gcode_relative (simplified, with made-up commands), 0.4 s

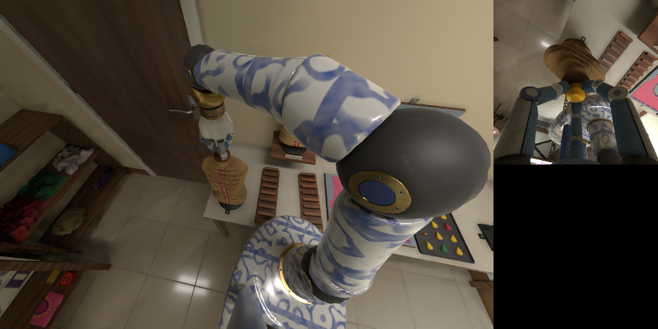R 279 358 413, 0 0 -100, 15 -99 0, 25, tips 0 -20 147, 18 9 147, -17 11 146. Base. Camera 5 174 830, 50 18 -84, 33 -94 0

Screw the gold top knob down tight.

G91 G1 X0.0 Y0.0 Z0.9 A0.1 B-0.5 C28.7 S27.4
M100 (thumb) 0.0 -10.5 3.6
M100 (index) 12.8 5.3 5.5
M100 (middle) -8.8 9.8 4.6
